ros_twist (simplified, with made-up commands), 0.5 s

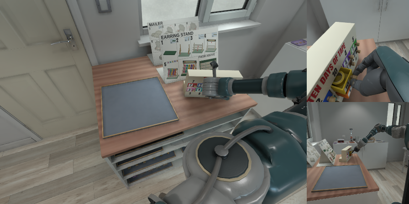R 185 -694 921, 40 -51 -76, -79 -61 0, 0, tips 16 36 125, 17 57 126, 7 45 63, -10 43 56, -22 42 51. Base. Head -50 48. Camera 101 -67 1420, 43 -51 -74, -77 -64 0

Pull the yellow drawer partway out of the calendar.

twist: {linear: {x: -0.001, y: 0.000, z: 0.000}, angular: {x: 0.00, y: 0.00, z: 0.00}}
gripper: {position: 0.014}
thumb: {thumb_x: -0.001, thumb_y: -0.020, thumb_z: 0.000}
index: {index_x: -0.002, index_y: 0.022, index_z: 0.000}
middle: {middle_x: 0.000, middle_y: -0.001, middle_z: 0.009}
ring: {ring_x: 0.000, ring_y: -0.004, ring_z: 0.008}
little: {little_x: 0.000, little_y: -0.003, little_z: 0.005}
cmd_vel: {linear: {x: 0.000, y: 0.000}, angular: {z: 0.000}}
head: {pan: 0.00, tilt: 0.00}
